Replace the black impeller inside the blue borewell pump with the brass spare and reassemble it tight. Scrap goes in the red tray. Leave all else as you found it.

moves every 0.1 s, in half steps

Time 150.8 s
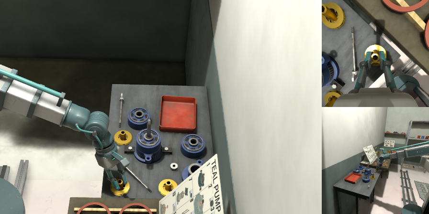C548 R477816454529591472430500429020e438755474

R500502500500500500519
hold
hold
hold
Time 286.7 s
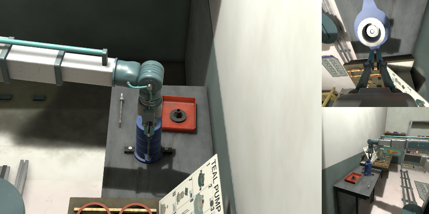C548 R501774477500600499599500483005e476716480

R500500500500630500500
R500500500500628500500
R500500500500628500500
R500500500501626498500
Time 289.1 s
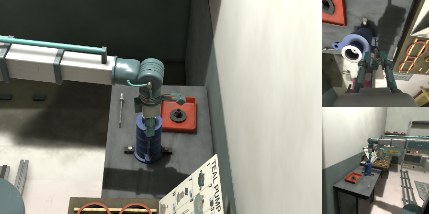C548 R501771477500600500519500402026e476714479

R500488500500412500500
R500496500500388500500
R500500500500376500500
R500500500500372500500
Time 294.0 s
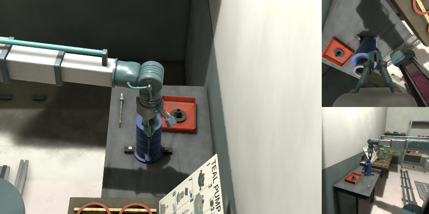C548 R501774477500600500422500438005e476716479

R500500500500626500500
R500500500500628500500
R502500501500628500500
R502500501500628500500
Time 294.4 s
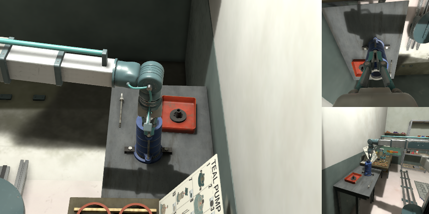C548 R501774477500600500401500511005e476716479

R502500501500628500500
R502500501500628500500
R502500501500628500500
R502500501500626500500
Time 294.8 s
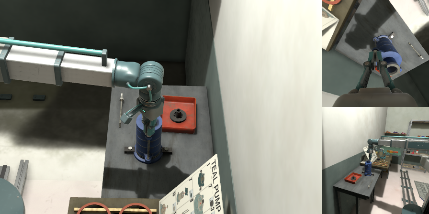C548 R501774477500600500437500578005e476716479

R502500501500626500500
R502500501500628500500
R502500501500628500500
R502500501500628500500
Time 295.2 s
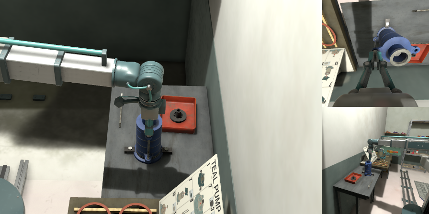C548 R501774477500600500510500600005e476716479

R502500501500628500500
R503500499500628500500
R503500499500628500500
R503500499500626500500
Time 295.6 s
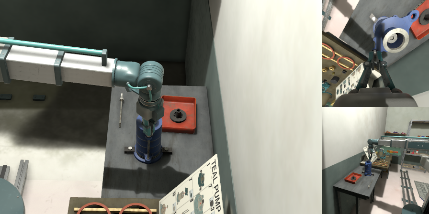C548 R501775477500600500577500564005e476717479

R503500499500626500500
R503500499500628500500
R501500498500628500500
R500500500500628500500
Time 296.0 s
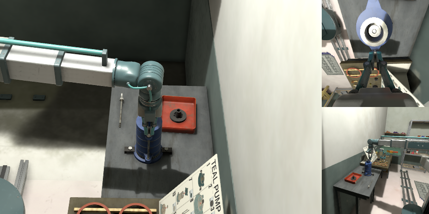C548 R501775477500600500600500491005e476717479

R500500500500628500500
R500500500500628500500
R500500500500628500500
R500500500500626500500
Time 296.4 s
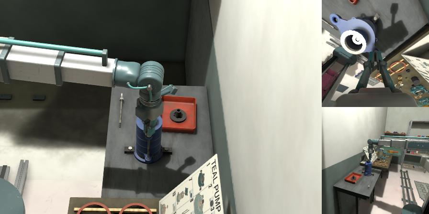C548 R501775477500600500572500430005e476717479

R500500500500618500500
R500500500500604500500
R500500500500578500500
R500500500500544500500
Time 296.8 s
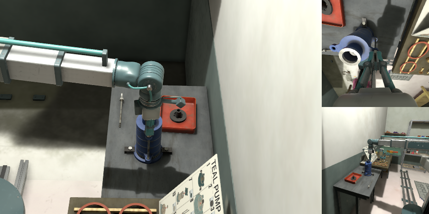C548 R501775477500600500511500401005e476717479

hold
hold
hold
R500500500500500500520
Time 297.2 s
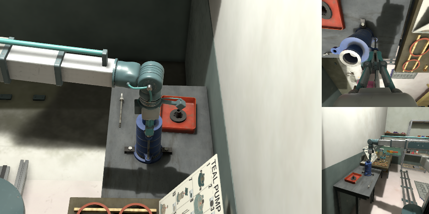C548 R501775477500600500507500400005e476717479

hold
hold
hold
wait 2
R500500500500498500500
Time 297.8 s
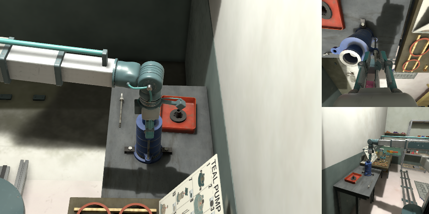C548 R501775477500600500507500400026e476717479

R500492500500492500500
R500482500500484500500
R500474500500472500500
R500474500500456500500
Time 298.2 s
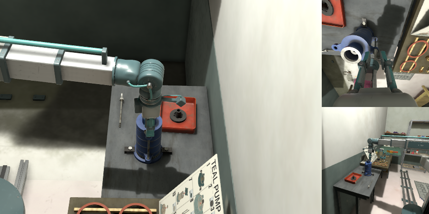C548 R501772477500600500516500401026e476714479

R500484500500426500500
R500492500500398500500
R500498500500380500500
R500500500500374500500
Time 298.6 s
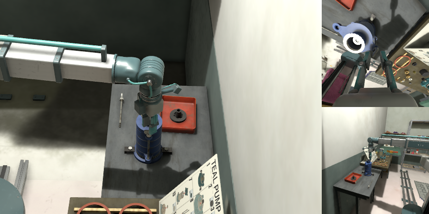C548 R501770477500600500565500424026e476713479

R500500500500372500500
R500500500500370500500
R500500500500370500500
R500500500500370500500
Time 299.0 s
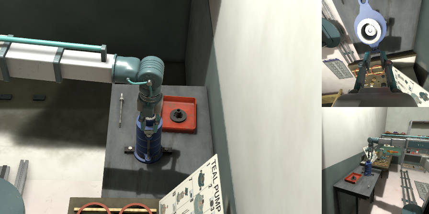C548 R501770477500600500600500493026e476713479

R500500500500372500500
R500500500500372500500
R500500500500372500500
R500500500500370500500
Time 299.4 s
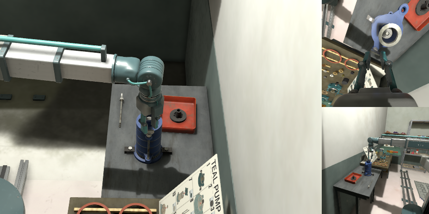C548 R501770477500600500576500565026e476713479

R500500500500370500500
R500500500500370500500
R500500500500372500500
R500500500500372500500
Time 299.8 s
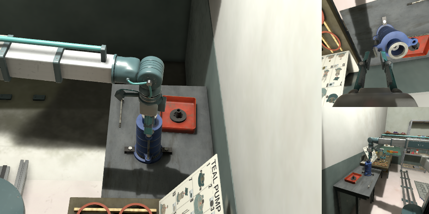C548 R501770477500600500506500600026e476713479

R500500500500372500500
R500500500500370500500
R500500500500370500500
R500500500500370500500
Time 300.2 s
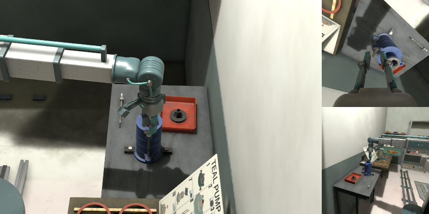C548 R501770477500600500434500575026e476713479

R500500500500372500500
R500500500500372500500
R500500500500372500500
R500500500500370500500
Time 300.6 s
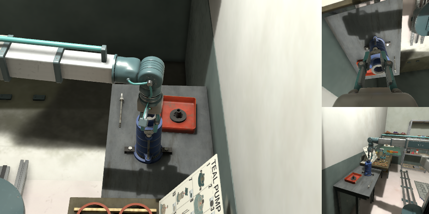C548 R501770477500600500400500506026e476713479

R500500500500370500500
R500500500501370498500
R500500500501372498500
R500502500500376500500
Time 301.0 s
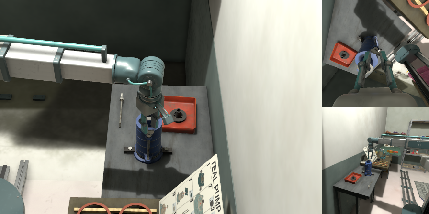C548 R501770477500600501426500433026e476713479

R500508500500398500500
R500518500500426500500
R500524500500452500500
R500526500500468500500
